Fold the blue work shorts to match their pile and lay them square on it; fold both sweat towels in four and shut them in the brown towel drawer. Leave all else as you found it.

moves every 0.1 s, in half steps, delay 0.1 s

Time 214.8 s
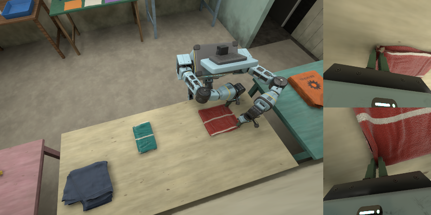C559 R634797423484598488405482475009e569734411 L649797377482598495405481475008e714737432

R498504500
hold
R498506500
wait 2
R496500500 L498500498
R494494498502500498500 L496492498502500496500
R490482497502500494500 L492480499502500494500
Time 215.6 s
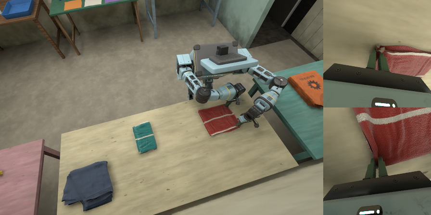C559 R634796423484598488405482475008e569734411 L649797377482598495405481475008e714736431

R488470497501500492500 L486470497501500492500
R486464495503500492500 L484464497503500490500
R484466495503500490500 L482462497503500488500e467470484
R480466493503500490500 L480464495503498488500e465466484
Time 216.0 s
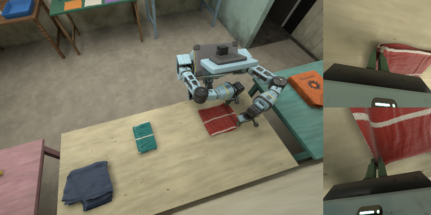C559 R631790422490599490404488475007e561731409 L646790376488599497404488475008e708731428

R478466493503498490500 L478466495503498488500
R478468493503498490500 L476468496503500488500
R478472493503500490500 L478472495503500490500
R482478495503500492500 L482478495501500492500
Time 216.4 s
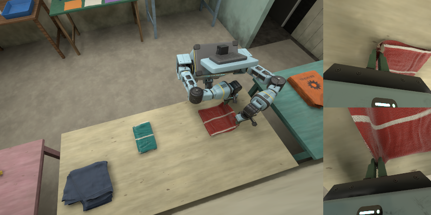C559 R627783421498600492403496474007e552729408 L641783375497600500403497475008e700726425

R488488499502500494500 L488486497500500494500
R494494500
hold
hold
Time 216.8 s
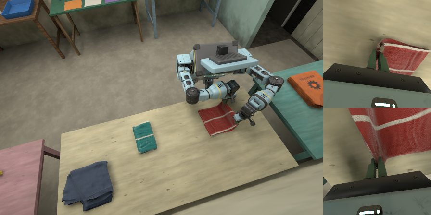C559 R624780420502600493403500474007e549728407 L638780375500600500403500474008e697725424

hold
hold
B501496500
L500500500 B502489500
B503482500
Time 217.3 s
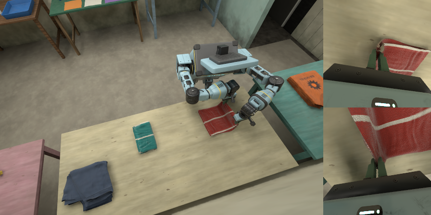C559 R624780420501600493403499474007e547728407 L638780375500600500403500474008e696725423

B504475500
B505471500
B506468501
B506467501
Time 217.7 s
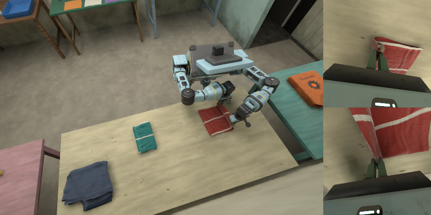C559 R614780418501600493403499474007e539728405 L628780372500600500403500474008e687725421

B505468500
B505471500
B504476500
B503482500
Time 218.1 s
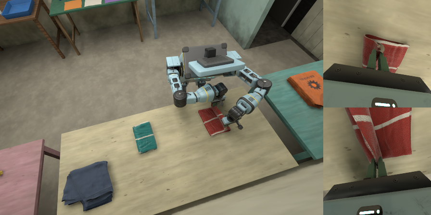C559 R599780414502600493403500474007e523728401 L613780368500600500403500474008e671725417

B502489500
hold
hold
B500500500
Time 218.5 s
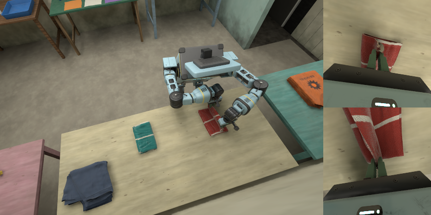C559 R595780413502600493403500474007e520728400 L609780367500600500403500474008e668725417

R498500500500500498500 L498500500500500498500
R494500498502500496500 L494500498502500494500
R492502499503500490500 L490502499503500490500
R488504497505500484500 L486504497503500486500
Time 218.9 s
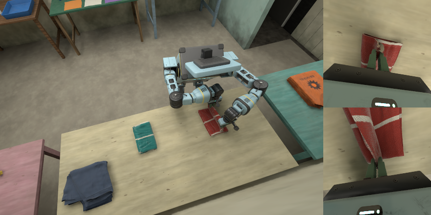C559 R594780413503600494403502474007e517729399 L609780367503600501403503474008e665724416

R480506495505500480500 L480506495505500480500
R476510496506500476500 L476508494504500476500
R474512496508500473500 L474510496504500474500
R474512496506500474500 L474512496506500474500
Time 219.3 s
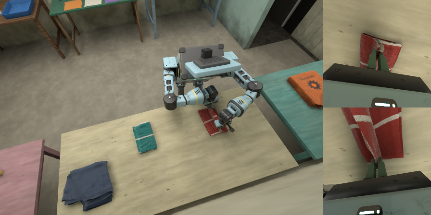C559 R591782412517599497404515475007e507734399 L605782366515599504405516475008e656724413

R474514496506500476500 L474516494506500476500
R472516494506500476500 L472518494506500476500
R472518494507500478500 L472518494505500478500
R472520494505500480500 L472518494505500480500
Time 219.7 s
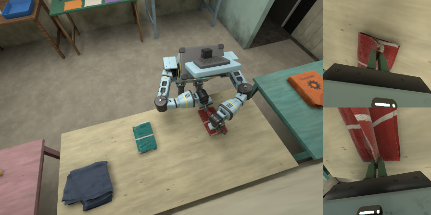C559 R584786410537593502410536476007e487745402 L598786365535593510410536476007e635727410

R478518495505500484500 L478516495503500482500
R484512497503500488500 L484512497501500488500
R492506499 L492506499502500494500
R498504500500500498500
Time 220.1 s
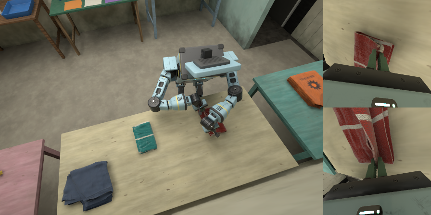C559 R580789410546589505414546477007e479750405 L594789364544589511414546477007e625730410

R500502500
L500500500
hold
hold
R498500498 L498502498
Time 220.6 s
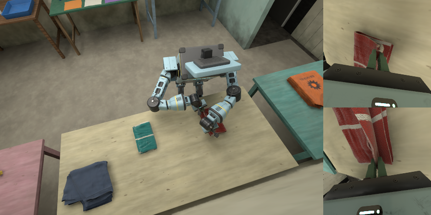C559 R579789410547588505414546477007e478751405 L594789364545589512414547477007e624731410

R494500498 L494502498
R488502497500500502500 L490504497500502502500
R486502497 L486504497498502504500
R488502497500500502500 L488502497
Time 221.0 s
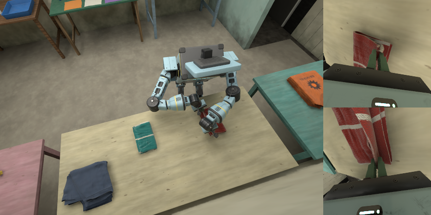C559 R578789409546589505414545477007e476750406 L592790363544589512414545478007e622732410

R492502499500500502500 L492500497
L496500498500500502500
hold
L502500500
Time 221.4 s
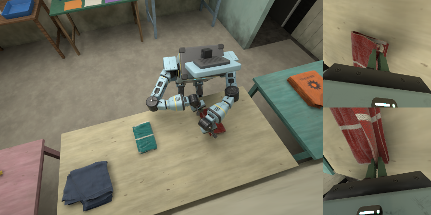C559 R576790409545589505413544477007e476750406 L590790363543590511413544478007e621732410

hold
R500500500500500500519 L500500500500500500519
hold
hold
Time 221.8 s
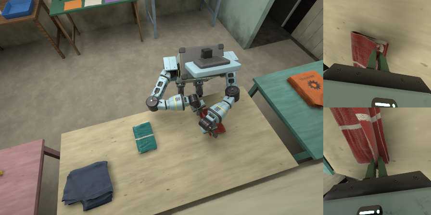C559 R576790409544589504413544477022e476750406 L591790363542590511413544477022e622732410

hold
hold
hold
hold
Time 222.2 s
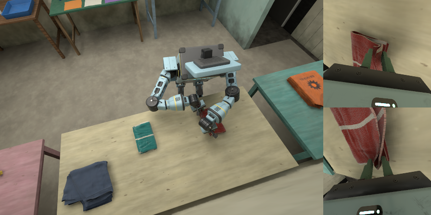C559 R576790409545589505413544477026e476750406 L591790363542590511413544477026e622732410

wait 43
R500500500500500500503
R498502500500500502500 L498502500
R494502498498500504500 L496502498498500502500
R488504497499498508500 L490502497498500506500
R482504495497498512500 L484502495497500510503
